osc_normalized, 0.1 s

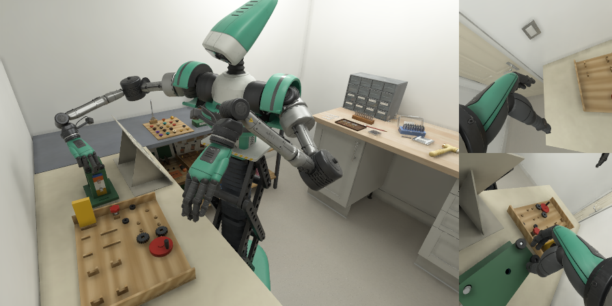R 412 -454 1031, 0 0 -100, 0 100 0, 36, tips 14 19 125, 24 70 125, 6 70 126, -10 40 66, -21 39 59. L 495 226 1235, 0 0 -100, -100 0 0, 96, tips 15 12 123, 21 -106 124, 4 -106 125, -13 -107 122, -28 -104 102. Base. Camera 874 546 1631, -73 -48 -48, -55 83 2

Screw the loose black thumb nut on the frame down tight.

[0.002, 0.035, 0.001, 0.000, 0.000, 0.000, 0.53, 0.006, 0.007, -0.003, 0.000, 0.000, 0.000, 0.000, 0.000, 0.000, 0.000, 0.000, 0.000, 0.000, 0.000, 0.000, 0.000, 0.000, 0.000, 0.000, 0.000, 0.000, -1.00, 0.000, 0.000, 0.000, 0.000, 0.000, 0.000, 0.000, 0.000, 0.000, 0.000, 0.000, 0.000, 0.000, 0.000, 0.000, 0.000, 0.000, 0.000]
